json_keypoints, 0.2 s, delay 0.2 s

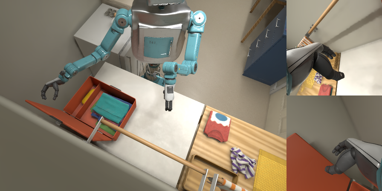R 519 -692 348, 96 -8 -25, -11 -99 -10, 54, tips 15 12 124, 21 81 125, 4 82 125. L 557 39 377, 17 1 -98, -98 -9 -17, 65, tips 15 -7 124, 21 -87 125, 4 -87 125. Base. Camera 914 -110 1278, -41 1 -91, -1 100 2
{"right": {"points": [403.4, -682.0, 377.5, 523.3, -655.3, 351.3, 515.0, -728.6, 343.7], "thumb": [15.4, 12.3, 124.2], "index": [21.1, 81.4, 125.2], "middle": [4.2, 81.7, 125.4]}, "left": {"points": [536.6, 38.0, 495.3, 515.5, 35.6, 369.7, 599.1, 43.4, 384.5], "thumb": [15.2, -6.6, 124.0], "index": [21.0, -86.8, 125.2], "middle": [4.1, -86.9, 125.3]}, "base": [0.0, 0.0, 0.000]}

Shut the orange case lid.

{"right": {"points": [388.1, -658.0, 350.2, 504.9, -642.2, 306.5, 488.4, -714.6, 299.9], "thumb": [15.5, 12.6, 124.2], "middle": [4.3, 82.1, 125.4]}, "left": {"points": [536.5, 38.1, 495.3, 515.4, 35.7, 369.7, 599.1, 43.5, 384.5], "thumb": [15.1, -6.7, 123.9], "index": [21.1, -86.8, 125.3], "middle": [4.1, -87.5, 124.9]}}
